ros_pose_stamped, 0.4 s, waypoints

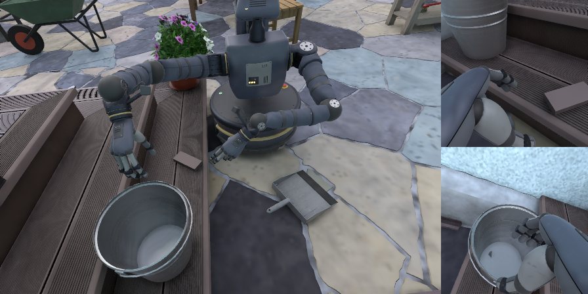R 693 -426 555, 6 30 -95, 99 -17 0, 68, tips 15 5 125, 21 88 126, 4 88 125, -12 88 121, -27 90 109. L 452 -222 301, -31 -49 -81, -79 61 -7, 85, tips 15 3 124, 24 -96 125, 6 -96 125, -10 -40 66, -21 -39 59. Camera 1134 -191 1044, -69 -3 -72, 5 99 -9
right_pose: {position: {x: 0.6929, y: -0.4255, z: 0.5551}, orientation: {x: -0.756, y: -0.636, z: -0.121, w: 0.100}}
right_gripper: {position: 0.0683}
right_thumb: {thumb_x: 0.0150, thumb_y: 0.0049, thumb_z: 0.1246}
right_index: {index_x: 0.0209, index_y: 0.0882, index_z: 0.1257}
right_middle: {middle_x: 0.0042, middle_y: 0.0884, middle_z: 0.1251}
right_ring: {ring_x: -0.0122, ring_y: 0.0882, ring_z: 0.1212}
right_little: {little_x: -0.0274, little_y: 0.0901, little_z: 0.1089}
left_pose: {position: {x: 0.4516, y: -0.2220, z: 0.3012}, orientation: {x: 0.411, y: -0.859, z: 0.163, w: 0.260}}
left_gripper: {position: 0.0845}
left_thumb: {thumb_x: 0.0150, thumb_y: 0.0032, thumb_z: 0.1240}
left_index: {index_x: 0.0236, index_y: -0.0962, index_z: 0.1255}
left_middle: {middle_x: 0.0064, middle_y: -0.0963, middle_z: 0.1253}
left_ring: {ring_x: -0.0096, ring_y: -0.0404, ring_z: 0.0656}
left_little: {little_x: -0.0215, little_y: -0.0387, little_z: 0.0593}

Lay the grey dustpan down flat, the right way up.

right_pose: {position: {x: 0.6927, y: -0.4257, z: 0.5551}, orientation: {x: -0.756, y: -0.636, z: -0.121, w: 0.100}}
right_gripper: {position: 0.0681}
right_thumb: {thumb_x: 0.0152, thumb_y: 0.0046, thumb_z: 0.1245}
right_index: {index_x: 0.0209, index_y: 0.0880, index_z: 0.1257}
right_middle: {middle_x: 0.0042, middle_y: 0.0879, middle_z: 0.1251}
right_ring: {ring_x: -0.0122, ring_y: 0.0884, ring_z: 0.1212}
right_little: {little_x: -0.0274, little_y: 0.0903, little_z: 0.1089}
left_pose: {position: {x: 0.4517, y: -0.2228, z: 0.2991}, orientation: {x: 0.411, y: -0.859, z: 0.162, w: 0.261}}
left_gripper: {position: 0.0848}
left_thumb: {thumb_x: 0.0150, thumb_y: 0.0039, thumb_z: 0.1242}
left_middle: {middle_x: 0.0064, middle_y: -0.0965, middle_z: 0.1253}
left_little: {little_x: -0.0213, little_y: -0.0388, little_z: 0.0594}
